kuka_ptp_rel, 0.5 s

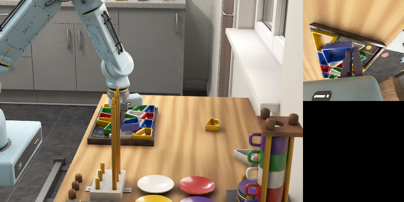R joints -2 35 24 123 -39 31 -77, 455 152 75, 2 1 -100, -87 -48 -2, 4. Torso joints 513. Base. Camera 632 -1364 678, -5 94 -33, 100 5 1

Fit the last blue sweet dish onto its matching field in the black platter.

PTP_REL {A1 -2.27, A2 -0.90, A3 7.91, A4 8.66, A5 -12.71, A6 -3.35, A7 -20.67}
GRIP(0.0)
